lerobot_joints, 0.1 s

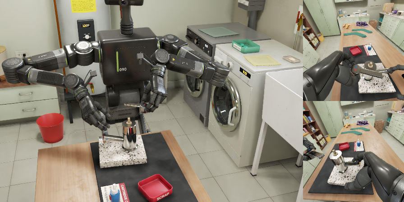R joints 70 80 -76 140 -139 45 -71, 404 -178 138, 18 67 -72, 97 -26 0, 75, tips 15 2 124, 24 92 126, 6 92 125, -10 40 67, -21 39 60. L joints 80 28 -67 124 46 -89 107, 444 -19 206, 11 -52 -85, -98 -19 -2, 32, tips 17 -22 124, 24 -70 126, 6 -68 125, -10 -43 56, -22 -42 51. Torso joints 275. Base. Camera 1572 -306 850, -85 24 -47, 27 96 0
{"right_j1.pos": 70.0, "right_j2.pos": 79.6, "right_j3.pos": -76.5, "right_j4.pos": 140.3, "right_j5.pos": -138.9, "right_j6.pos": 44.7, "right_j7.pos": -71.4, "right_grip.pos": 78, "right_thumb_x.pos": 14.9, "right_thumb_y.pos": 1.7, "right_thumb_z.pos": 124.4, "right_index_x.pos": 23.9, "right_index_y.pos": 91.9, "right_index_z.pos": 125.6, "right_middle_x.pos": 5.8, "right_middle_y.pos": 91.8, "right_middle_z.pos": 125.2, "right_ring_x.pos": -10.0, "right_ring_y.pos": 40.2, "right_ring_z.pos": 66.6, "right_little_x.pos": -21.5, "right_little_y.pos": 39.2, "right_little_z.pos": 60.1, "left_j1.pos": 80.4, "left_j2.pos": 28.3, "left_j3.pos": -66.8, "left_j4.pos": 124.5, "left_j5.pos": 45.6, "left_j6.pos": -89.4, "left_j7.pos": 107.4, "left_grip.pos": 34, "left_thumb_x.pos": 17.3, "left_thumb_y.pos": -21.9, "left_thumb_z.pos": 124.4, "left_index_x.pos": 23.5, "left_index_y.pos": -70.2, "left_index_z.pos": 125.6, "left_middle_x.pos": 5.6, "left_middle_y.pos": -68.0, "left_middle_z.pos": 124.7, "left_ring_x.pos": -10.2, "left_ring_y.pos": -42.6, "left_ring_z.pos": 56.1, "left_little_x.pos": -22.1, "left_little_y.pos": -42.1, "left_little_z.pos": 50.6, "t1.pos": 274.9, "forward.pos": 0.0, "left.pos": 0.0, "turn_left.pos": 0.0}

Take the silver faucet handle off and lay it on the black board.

{"right_j1.pos": 73.6, "right_j2.pos": 71.1, "right_j3.pos": -73.5, "right_j4.pos": 138.1, "right_j5.pos": -137.8, "right_j6.pos": 55.1, "right_j7.pos": -66.6, "right_grip.pos": 79, "right_thumb_x.pos": 14.9, "right_thumb_y.pos": 1.5, "right_thumb_z.pos": 124.4, "right_index_x.pos": 23.9, "right_index_y.pos": 92.1, "right_index_z.pos": 125.6, "right_middle_x.pos": 5.3, "right_middle_y.pos": 92.1, "right_middle_z.pos": 125.3, "right_ring_x.pos": -10.0, "right_ring_y.pos": 40.2, "right_ring_z.pos": 66.6, "right_little_x.pos": -21.2, "right_little_y.pos": 39.3, "right_little_z.pos": 60.2, "left_j1.pos": 74.8, "left_j2.pos": 36.3, "left_j3.pos": -67.4, "left_j4.pos": 127.2, "left_j5.pos": 46.8, "left_j6.pos": -80.0, "left_j7.pos": 97.6, "left_grip.pos": 18, "left_thumb_x.pos": 18.2, "left_thumb_y.pos": -41.7, "left_thumb_z.pos": 119.3, "left_index_x.pos": 21.6, "left_index_y.pos": -56.1, "left_index_z.pos": 121.8, "left_middle_x.pos": 5.8, "left_middle_y.pos": -61.9, "left_middle_z.pos": 122.7, "left_ring_x.pos": -10.6, "left_ring_y.pos": -42.1, "left_ring_z.pos": 55.9, "left_little_x.pos": -21.7, "left_little_y.pos": -42.1, "left_little_z.pos": 50.5, "t1.pos": 274.7, "forward.pos": 0.1, "left.pos": 0.0, "turn_left.pos": 0.0}
